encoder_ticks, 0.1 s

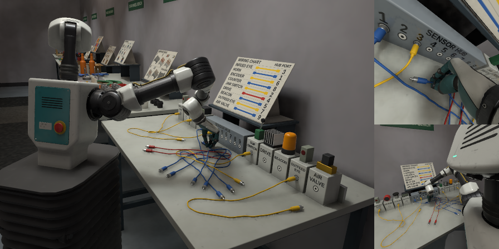R joints -15 118 103 -112 59 -76, 442 -491 16, 1 2 -100, 39 -92 -1, 0, tips 14 36 126, 24 48 125, 6 50 126, -10 40 64, -21 39 58. Torso joints 193. Base. Camera -885 -673 522, 93 21 -29, 23 -97 3
1877,3389,3224,775,2723,1182,0,14,36,126,24,48,125,6,50,126,-10,40,64,-21,39,58,193,0,0,2048

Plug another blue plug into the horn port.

1873,3396,3226,777,2724,1186,0,18,63,115,20,38,121,5,39,120,-10,40,61,-20,39,55,193,0,0,2048
